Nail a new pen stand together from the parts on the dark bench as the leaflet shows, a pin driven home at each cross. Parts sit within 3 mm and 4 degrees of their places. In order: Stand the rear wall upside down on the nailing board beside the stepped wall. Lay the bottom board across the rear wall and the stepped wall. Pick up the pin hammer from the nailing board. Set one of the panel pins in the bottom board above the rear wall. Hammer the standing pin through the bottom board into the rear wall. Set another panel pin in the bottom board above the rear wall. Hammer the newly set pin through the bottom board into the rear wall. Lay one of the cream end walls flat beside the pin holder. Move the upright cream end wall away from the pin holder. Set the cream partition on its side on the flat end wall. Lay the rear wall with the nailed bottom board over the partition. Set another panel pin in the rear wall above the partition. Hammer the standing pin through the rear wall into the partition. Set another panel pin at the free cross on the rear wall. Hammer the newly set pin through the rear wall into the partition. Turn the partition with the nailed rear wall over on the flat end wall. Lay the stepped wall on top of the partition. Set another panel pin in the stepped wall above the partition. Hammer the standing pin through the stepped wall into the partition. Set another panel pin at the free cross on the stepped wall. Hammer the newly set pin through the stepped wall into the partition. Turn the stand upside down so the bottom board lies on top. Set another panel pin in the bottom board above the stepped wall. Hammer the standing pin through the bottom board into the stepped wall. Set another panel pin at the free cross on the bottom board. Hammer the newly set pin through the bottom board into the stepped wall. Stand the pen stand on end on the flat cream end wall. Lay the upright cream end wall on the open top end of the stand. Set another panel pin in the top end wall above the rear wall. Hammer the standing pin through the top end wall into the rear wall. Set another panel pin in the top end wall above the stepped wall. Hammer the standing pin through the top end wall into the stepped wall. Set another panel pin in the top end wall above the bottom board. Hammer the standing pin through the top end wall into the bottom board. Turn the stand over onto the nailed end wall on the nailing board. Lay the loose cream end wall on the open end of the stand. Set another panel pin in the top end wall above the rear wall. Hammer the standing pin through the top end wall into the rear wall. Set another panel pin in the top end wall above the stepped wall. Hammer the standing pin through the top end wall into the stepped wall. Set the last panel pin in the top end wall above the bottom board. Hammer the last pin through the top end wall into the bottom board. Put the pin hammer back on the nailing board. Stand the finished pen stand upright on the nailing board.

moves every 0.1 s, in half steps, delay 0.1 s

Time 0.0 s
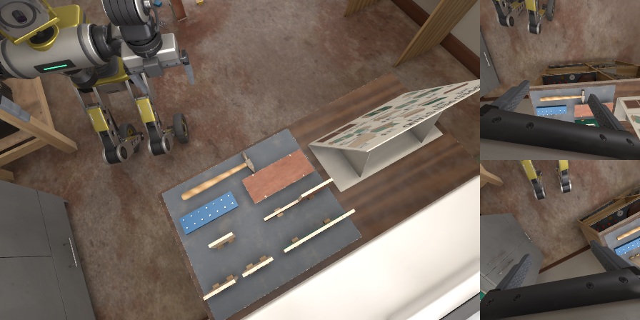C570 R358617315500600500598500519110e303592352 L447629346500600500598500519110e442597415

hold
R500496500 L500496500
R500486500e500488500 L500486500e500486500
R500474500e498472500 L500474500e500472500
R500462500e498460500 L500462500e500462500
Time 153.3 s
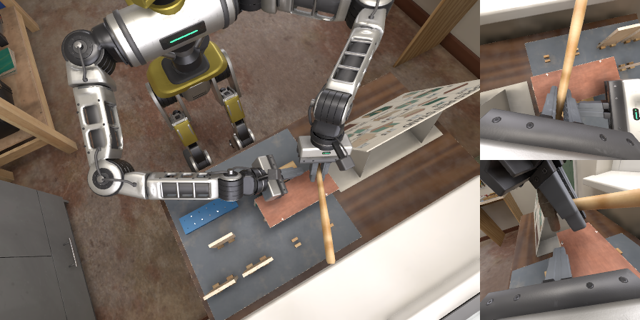C570 R533670302587541529532499405000e414641290 L541667294502592460400501497012e568610382

L493378504e498440502
R504504491500502500500e502506502 L506506480492500500500e500510502
Re502498500
hold
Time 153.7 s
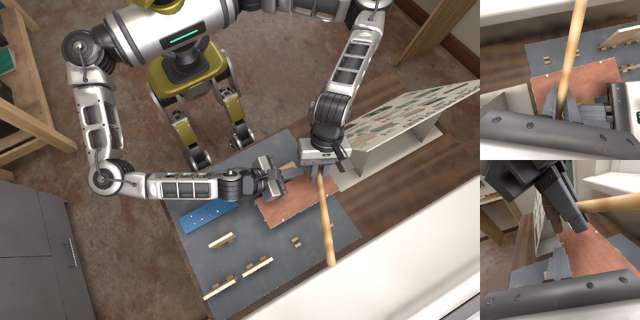C570 R533670301587540528531499405000e414642290 L541669293503591460400502497013e568611381

hold
hold
R500504500
hold
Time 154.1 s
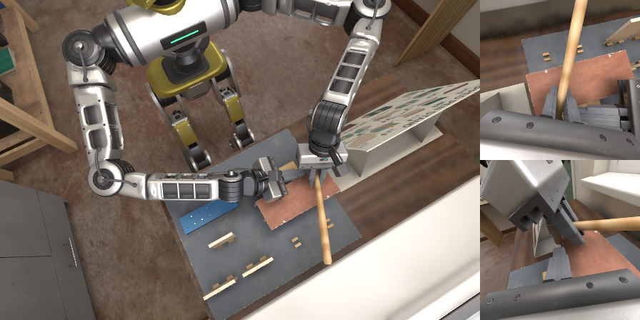C570 R534670301587540528531499405000e414641290 L541669292503591458400502497012e568615381

hold
R501500496501498504500 L500490500
R504496491501498506500 L500472500
R506500489 L498448498
R505508493500500502500 L494434499502500500500
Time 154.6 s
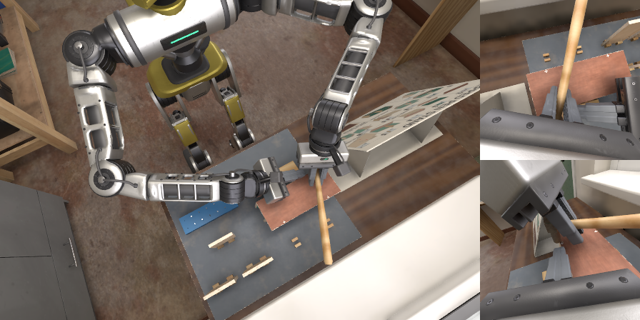C570 R534670300586542529532500405000e415640290 L541666292502591458400501497012e569614382

R502516498 L494438501
R500524500 L498452500
R497526505 L500474500
R490526512
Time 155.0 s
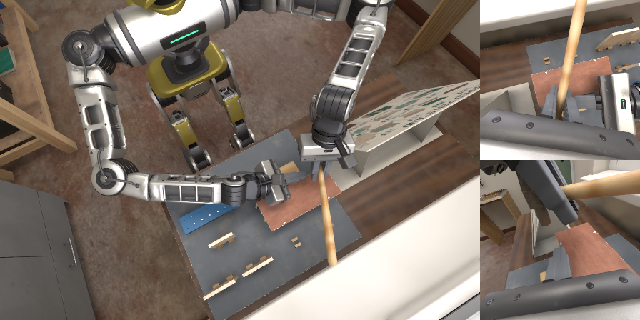C570 R535670299586541529532500405000e416641290 L540654293503591459400502497012e568609381

R487526517
R487526517 L502500498
R490526512
hold
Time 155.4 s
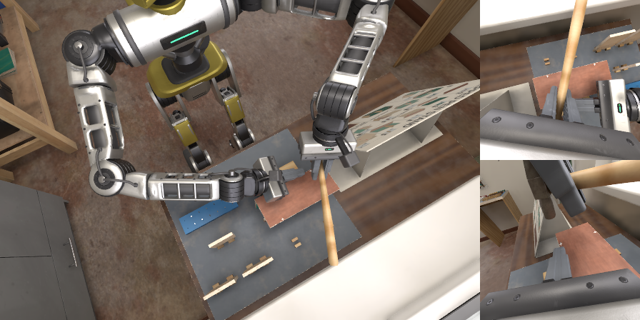C570 R534670301587540529532499405000e414641290 L540653293503591459400502497012e568608381

hold
L502504500
L506582501
L511688502e503578505
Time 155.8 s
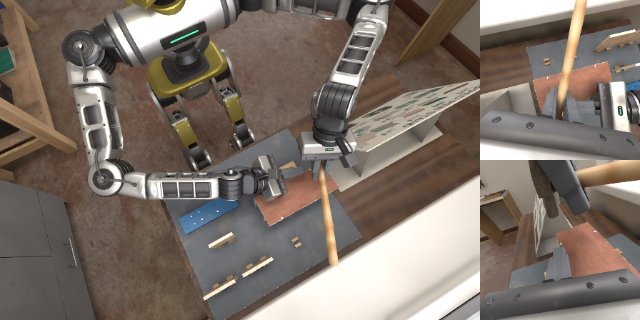C570 R533670302587540529532499405000e414641290 L540653292503591459400502497012e568608381

L507604503e503538504
R502502498500500500500 L502502498500500500500
hold
hold
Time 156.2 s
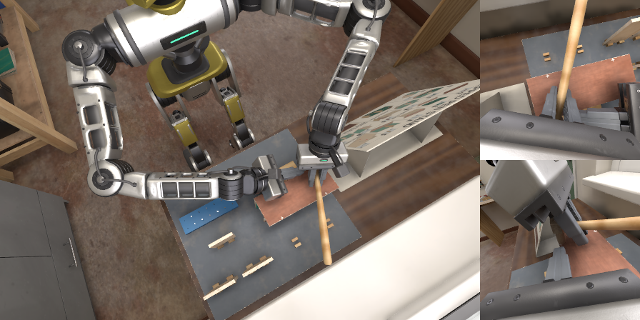C570 R533670302587540529532499405000e414641290 L541669292503591459400502497012e568615381

hold
hold
L498504500
L496504499
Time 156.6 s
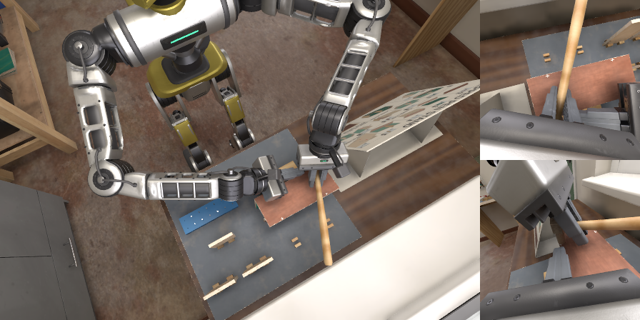C570 R533670302587540528532499405000e414641290 L542669292503591458400502497012e568615381

L494504499502500500500
L494508499
L498514498
L500516500
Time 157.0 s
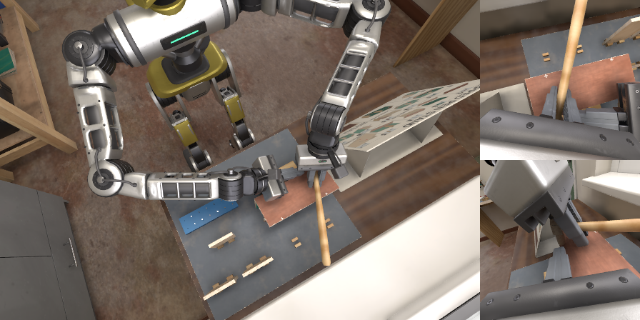C570 R533670302587540528532499405000e414641290 L541669292503591459400502497012e568615380

hold
hold
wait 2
R503498495501500504500 L500496498
R504496491502500508500 L500474498
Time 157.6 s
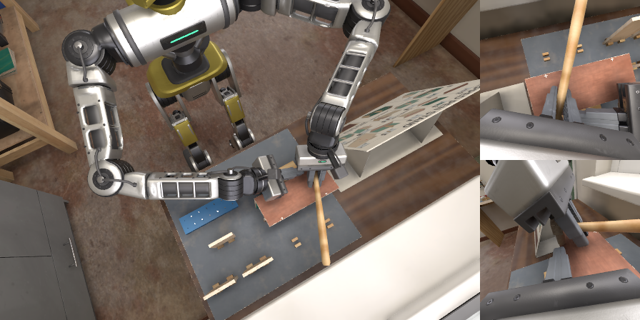C570 R533670302587540528532499405000e414641290 L541669292503592460400502497012e568615380

R504502489 L500444498
R501510494 L500424500
R500518498 L500434500
R500524498 L500454500
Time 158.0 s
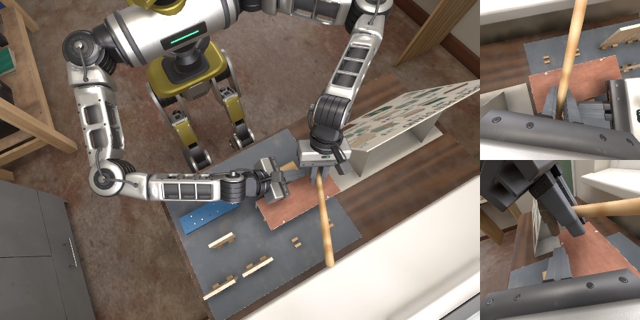C570 R534670300586542529532500405000e415640290 L541659292503591459400502497012e568611380

L500478498
R498526500 L502512498
L508614500
L513680503e504572507
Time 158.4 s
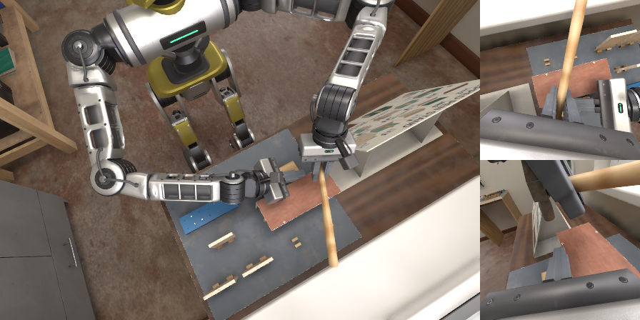C570 R534670300587541529532499405000e415642290 L540654292503591459400502497012e568609380

L504546501e503514505
L493400506e497452495
R503500495500500502500 L494402491e497458496
L494486501
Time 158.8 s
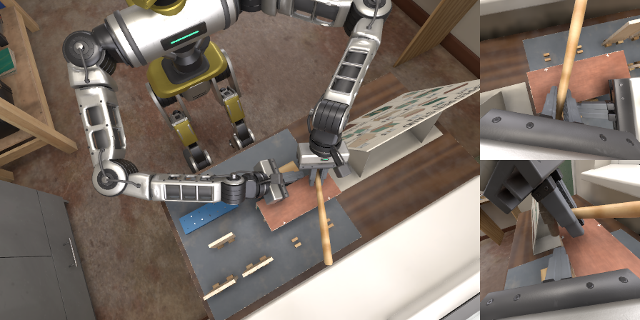C570 R534674300586543529532501405000e415643291 L541662292503591460400502497012e568612380

R500498500 L500560502
L502572500
L500552500
L500530500
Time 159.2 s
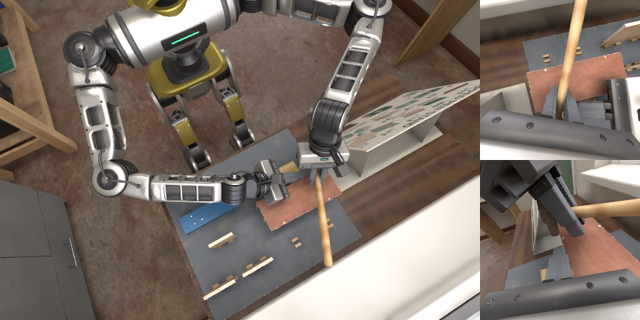C570 R534673300585543529532501405000e416642290 L541667292503591459400502497012e568614380

L500512500
hold
hold
hold
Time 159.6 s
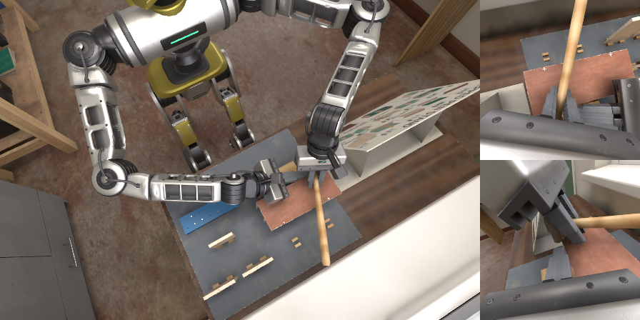C570 R534673300586543529532500405000e416642290 L541669292503591459400502497012e568616380

hold
L505500493e496490493
L509494486e496488493
L509500486e496496493
L503510493e497510495
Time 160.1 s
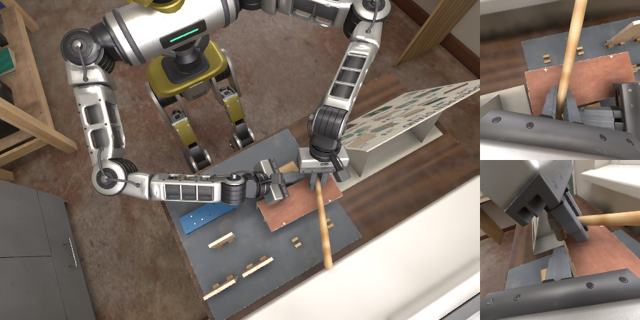C570 R534673300586543529532501405000e416642291 L542669290503591459400502497012e567614379

L500510498e500506500
hold
hold
hold
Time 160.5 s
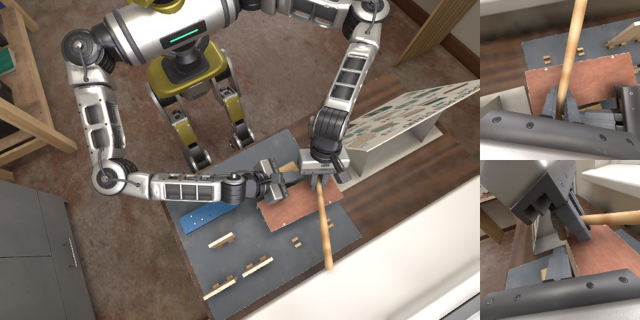C570 R534673300586543529532501405000e416642291 L542669289503591459400502497012e567615379

hold
R500488502 L500486500
R500474502 L502462498
R505474493 L503442493
R509484484 L503446495
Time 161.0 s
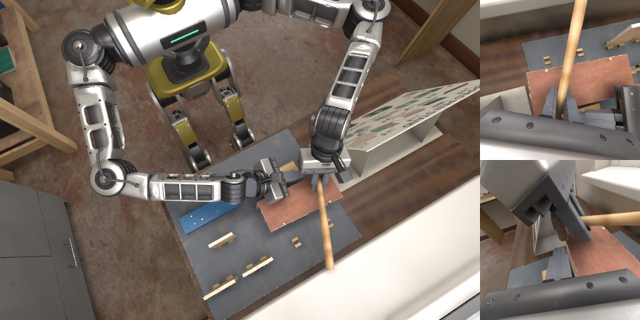C570 R534670300586543529532501405000e415640290 L542666289503591459400502497012e567614379

R516496476 L503468495
R516506476
R509514484
R503518493
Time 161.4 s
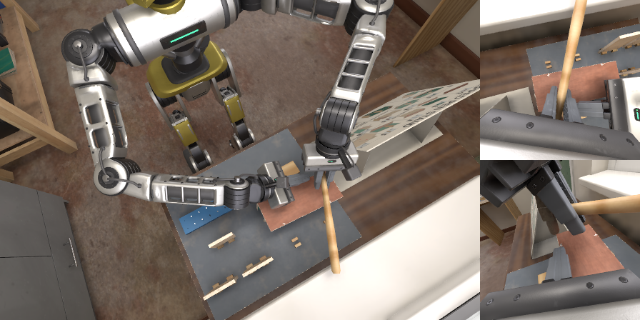C570 R537669296585543529532501405000e419640291 L543659288503591459400502497012e567611378

R500520500
R498526502
R493526507
R490526512
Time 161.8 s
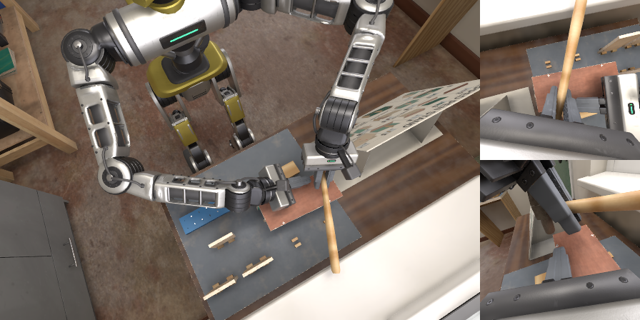C570 R538670295586541529532500405000e419642292 L543659288503591459400502497012e567611378

R490526510
hold
R496526501
hold
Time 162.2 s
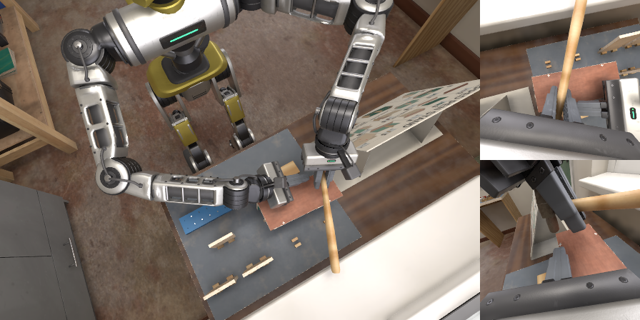C570 R536670297587540529532500405000e418642291 L543659289503591459400502497012e567611378

hold
L502518498500500502500
L502538498498500502500
L502546498
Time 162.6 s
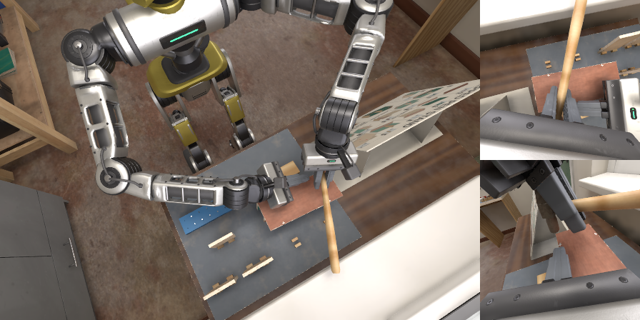C570 R536670297587540529532500405000e418642291 L543660288503591459400502497012e567611378

L502540498498500502500
L502530498
L502522500
L502512500
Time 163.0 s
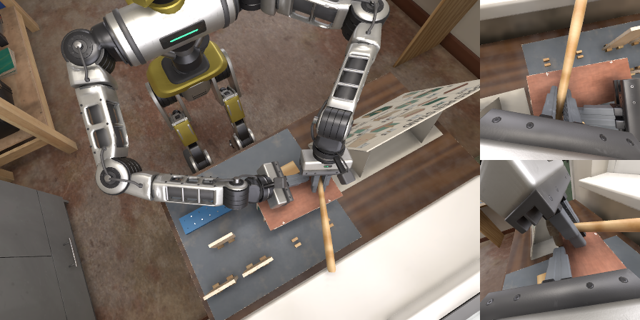C570 R536670297587540529532500405000e418642291 L543669288502591458400500497012e567615379

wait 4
L502518498
L502524500
L502534500
L504542499
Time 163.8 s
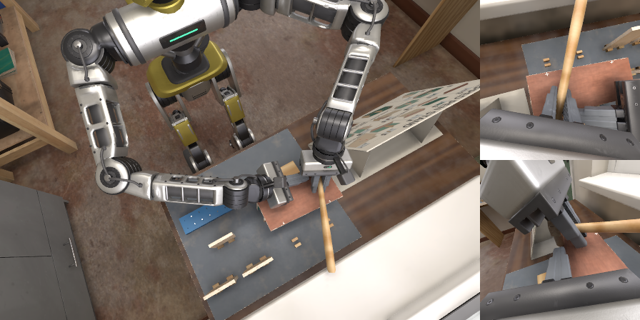C570 R536670297587540529532500405000e418642292 L543669288502591458400501497012e567616378

L504544499
hold
hold
hold
hold
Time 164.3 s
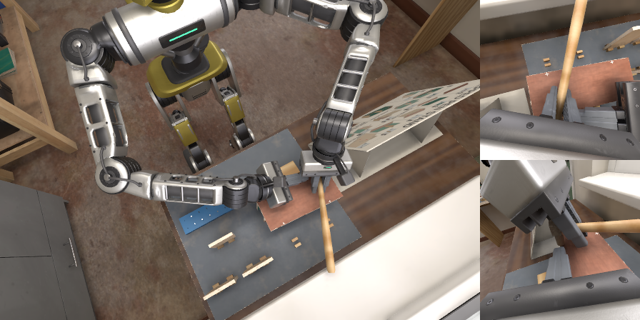C570 R536670297587540529532499405000e418643292 L543669288502591459400501497012e567616378

L504552499
L504558499
L504560501
hold
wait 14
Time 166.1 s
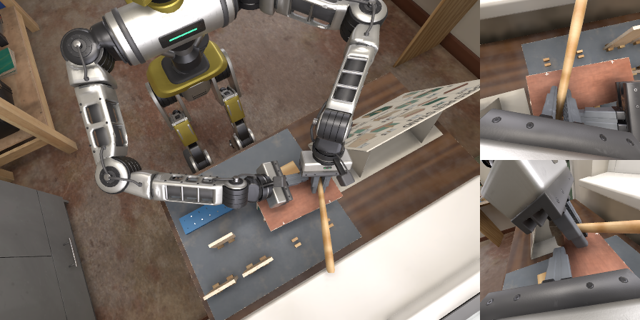C570 R536670297587541529532499405000e418643292 L543669288502591459400501497012e567616378

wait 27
L504556501
L504544501
L502530502
L500520502
L500514502
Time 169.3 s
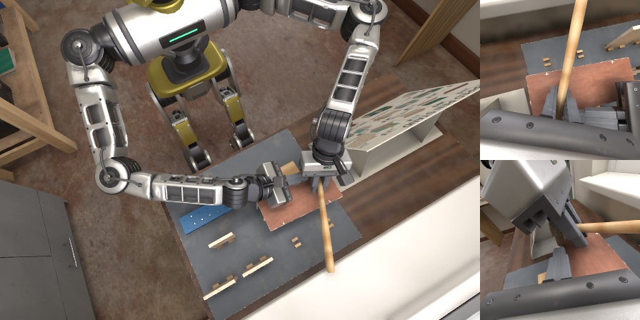C570 R536670297587541529532500405000e418642291 L543669288502591459400501497012e567616378

L500512502
hold
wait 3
L500520500
L502526500
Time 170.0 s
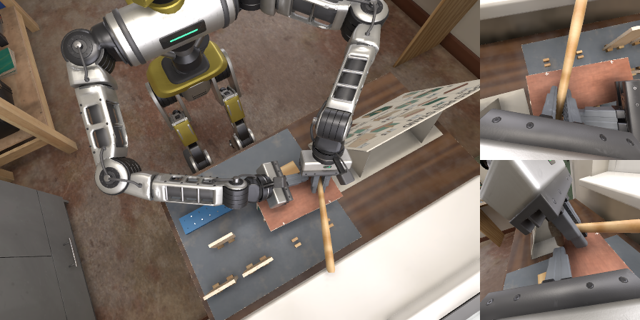C570 R536670297587541529532500405000e418642291 L543669288502591458400501497012e567616379

L502536500
L504544499
L504546499
hold
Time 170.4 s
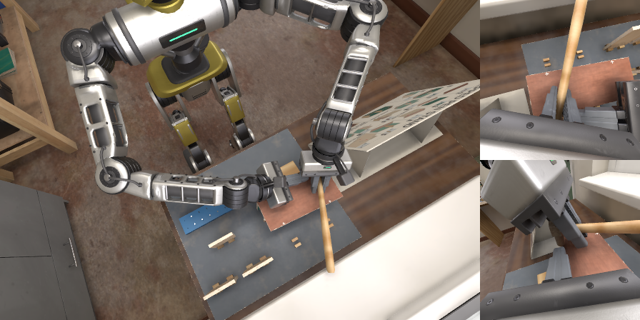C570 R536670297587541529532499405000e418642292 L543669288502591459400501497012e567616378

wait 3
L504552499
L504558499
L504560499
hold
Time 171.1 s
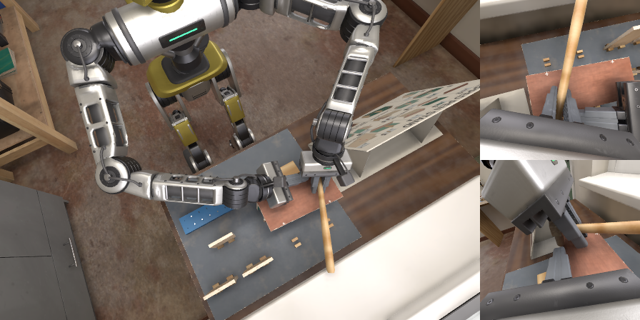C570 R536670297587541529532499405000e418642292 L543669288502591459400501497012e567616378

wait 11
L504556499
L504546499
L502532500e504504509
L500522502
L498514502
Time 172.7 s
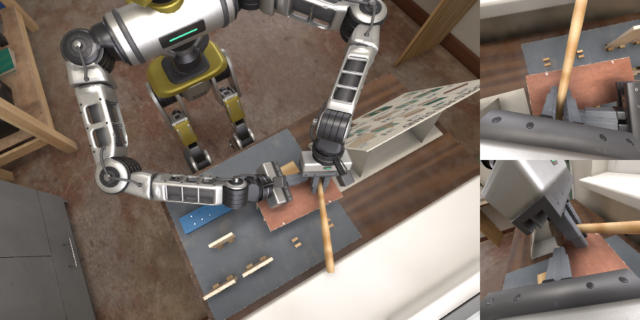C570 R536670297587541529532499405000e418642292 L543669288502591459400501497012e567616378

hold
L500514500
hold
hold
hold
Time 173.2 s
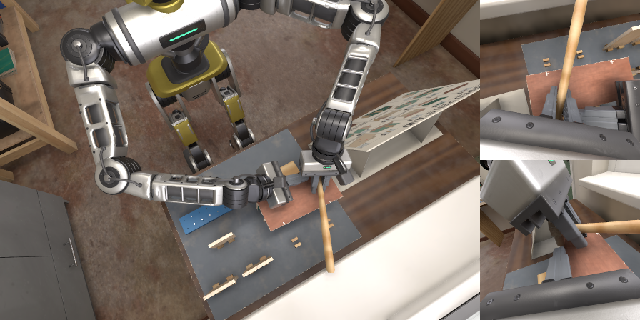C570 R536670297587541529532500405000e418642292 L543669288502591458400501497012e567615378

L500520500
L502526500
L502536500
L504544499
L504546499
hold
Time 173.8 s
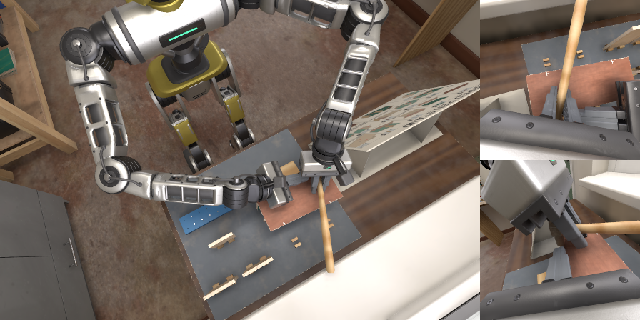C570 R536670297587541529532499405000e418642292 L543669288502591459400501497012e567615378

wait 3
L504554499
L504560499
L504562499
hold
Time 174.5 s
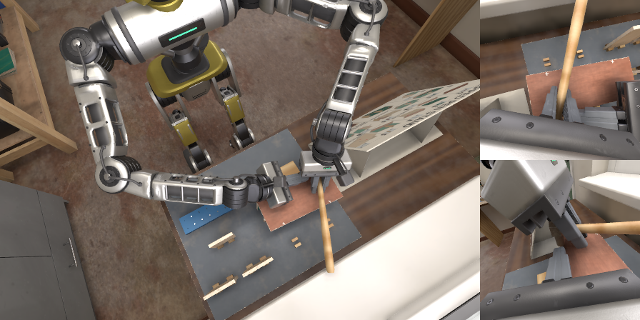C570 R536670297587541529532499405000e418642292 L543669288502591459400501497012e567616377

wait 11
L506560499
L504548499
L502534500
L502524500
L500516500
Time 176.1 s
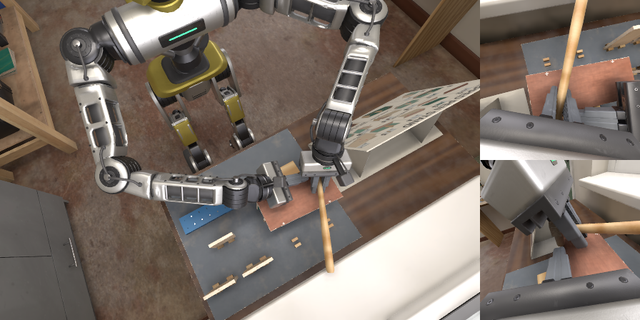C570 R536670297587541529532499405000e418642292 L543669288502591459400501497012e567616378

L500514500
hold
hold
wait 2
R493506497 L500492502
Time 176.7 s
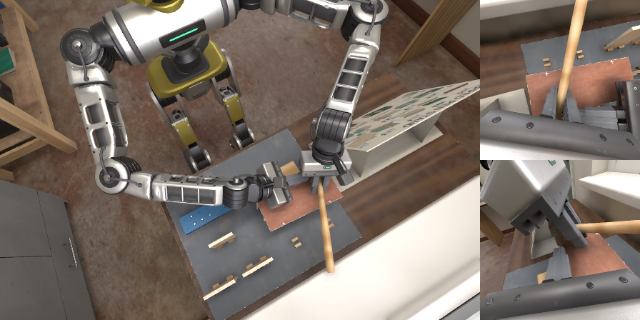C570 R536670297587541529532500405000e418642292 L543669288502591458400501497012e567616378

R480488492 L500466500
R457472478 L502428498
R434466468 L499404504
R411482465497498507500 L500398522500496498500
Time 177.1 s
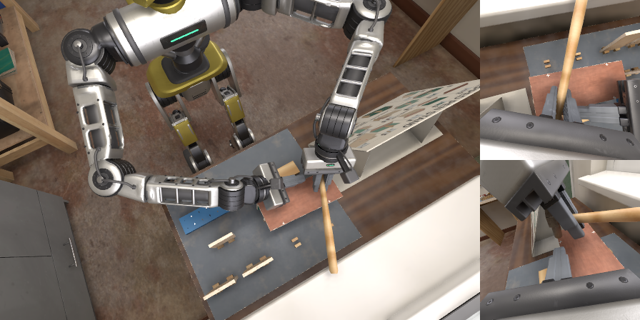C570 R532667295586543529532500405000e413639289 L543662288501591458400500497012e567613379

R398498470493494516500 L502406542500494500500
R393510475482490532500 L505424566500490500500e516460550
R391520477473486546500 L507442586500488500500
R393524477470484555500 L507452596500486500500
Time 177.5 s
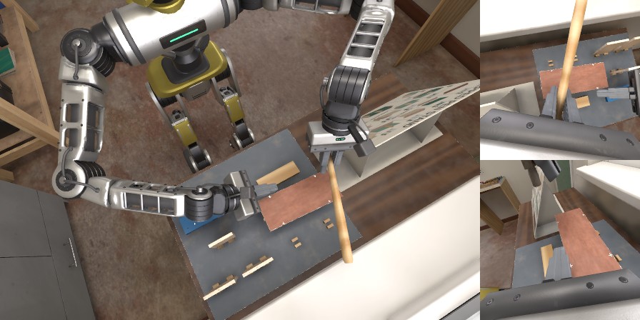C570 R511665288579554529535498406000e397633287 L543642296504591458400501493012e569604385

R393524475471486559500 L508454598502484502500
R391522475473490560500e489432494 L507454596502486502500
R391520473474494562500 L508458590502488500500
R392520473474496562500 L506468572502490500500
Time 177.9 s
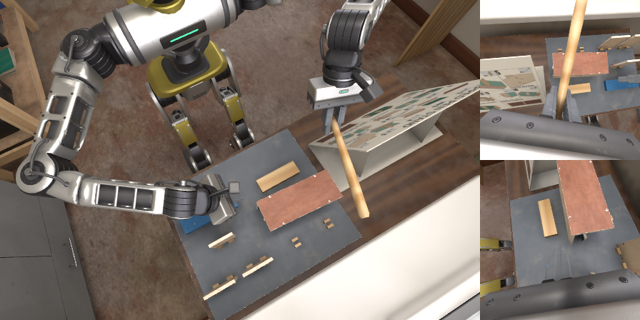C570 R488670283547586520545496411000e391619285 L545632317508591459402500482012e573601401

R397526474473498560540 L504480550502492500500
R416550478478498551540 L501490524
R440574486485500538540 L500496508500498500500
R468576492492500520540
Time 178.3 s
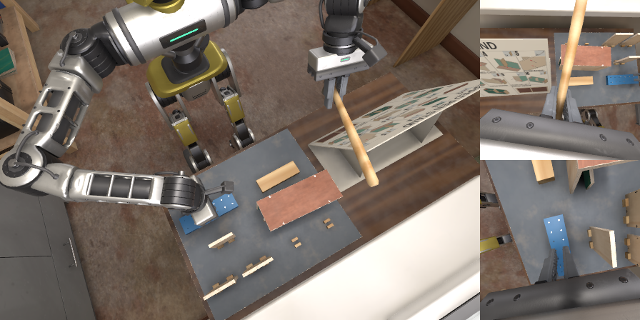C570 R468676278508600504548499412027e392611285 L546627328510591459403501477012e574600410

R489558498497500507536
R498532500 L500500500
hold
hold
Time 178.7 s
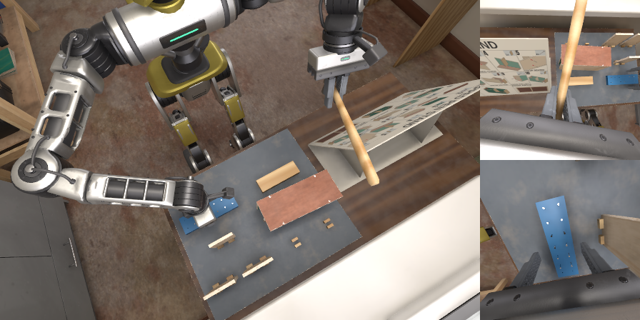C570 R463688277499600501548501412076e394616284 L546627328510591459403501476012e574600410

hold
L500500500
hold
L498500500
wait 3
R502522500
R502542500
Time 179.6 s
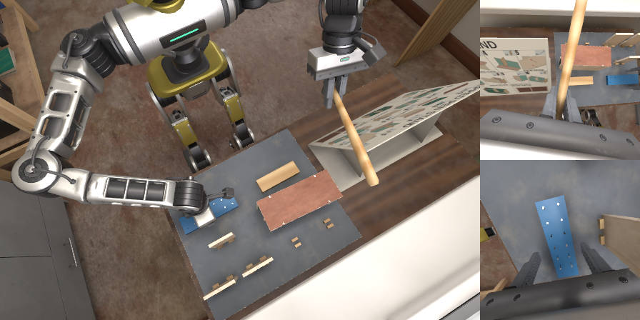C570 R463688277499600501548501412076e394616284 L545627328510591459403501476012e574600410

R502550500
R502540500
R500524500
hold
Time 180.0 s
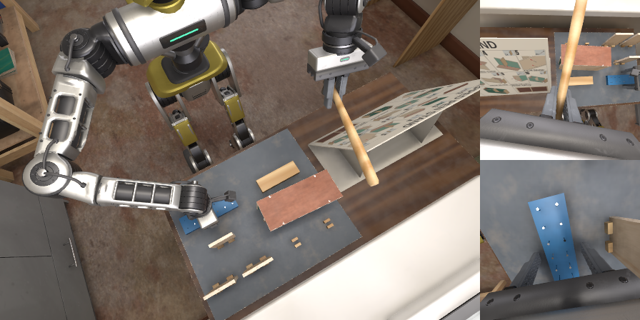C570 R464697277499600501548501412076e396620284 L545627328510591459403501476012e574600410

hold
R500500500498500500460
R500500500498500500460
R500500500500500500460
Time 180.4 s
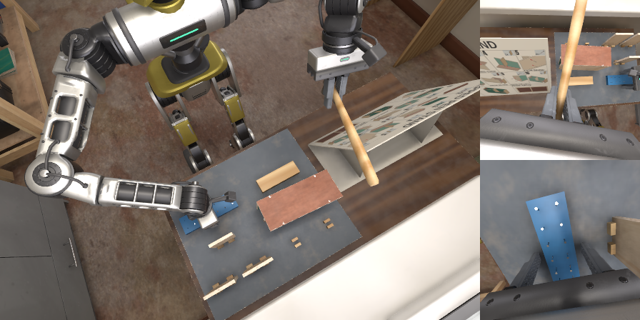C570 R464698277499600500548501412068e396621285 L545627328510591459403501476012e574600410

R500500500500500500490
R500500500500500500490
R500500500500500500490
hold
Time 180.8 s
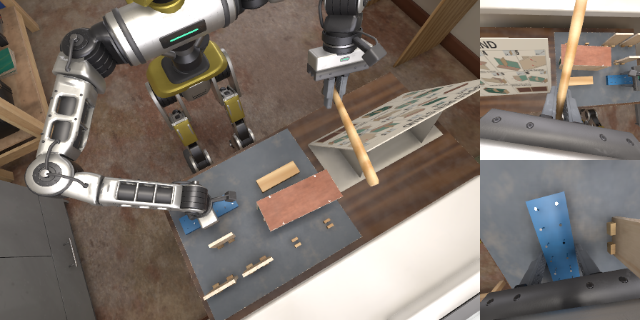C570 R464698277499600500548500412053e396621285 L545627328510591459403501476012e574600410

hold
hold
hold
R504496491
R511492482
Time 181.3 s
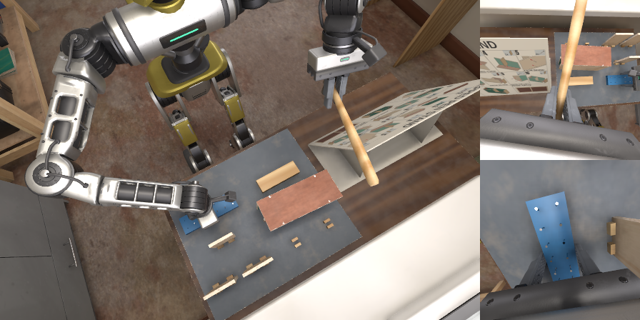C570 R464698277499600500548500412053e396621285 L546627328510591459403501476012e574600410

R513498481
R507506486500498502500
R503506493
R500502498498500500500
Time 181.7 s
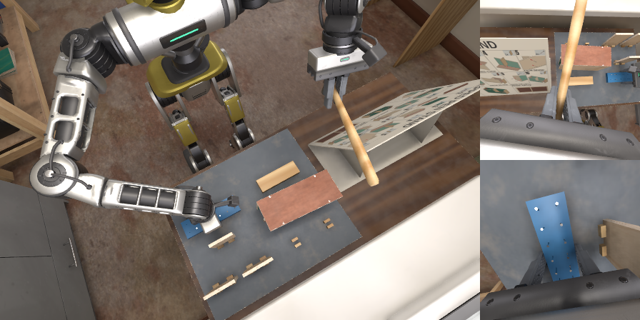C570 R466698273499600500548501412053e399621284 L546627328510591459403501476012e574600410

hold
hold
R500502498500500502522
hold
